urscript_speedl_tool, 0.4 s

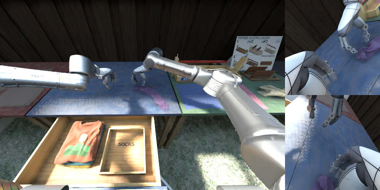R -25 437 551, 4 100 -7, -92 6 39, 45, tips 14 20 134, 25 81 135, 6 81 136, -11 82 131. L -199 393 485, 4 99 10, -36 10 -93, 35, tips 14 -25 135, 25 -76 136, 6 -76 135, -12 -77 132. Base. Head 0 45. Camera 1301, 0 71 70, 100 0 0

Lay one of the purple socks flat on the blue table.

speedl(in_tool([0.004, 0.026, 0.002, 0.02, -0.01, -0.19]), a=5) # right
rq_move(145) # right
set_thumb([0.000, 0.000, 0.000]) # right
set_index([0.000, 0.000, 0.000]) # right
set_middle([0.000, 0.000, 0.000]) # right
set_ring([0.000, 0.000, 0.000]) # right
speedl(in_tool([-0.001, 0.000, 0.000, 0.00, 0.00, 0.00]), a=5) # left
rq_move(168) # left
set_thumb([0.000, 0.000, 0.000]) # left
set_index([0.000, 0.000, 0.000]) # left
set_middle([0.000, 0.000, 0.000]) # left
set_ring([0.000, 0.000, 0.000]) # left
set_base([0.000, 0.000, 0.000])
set_head([0.00, 0.00])
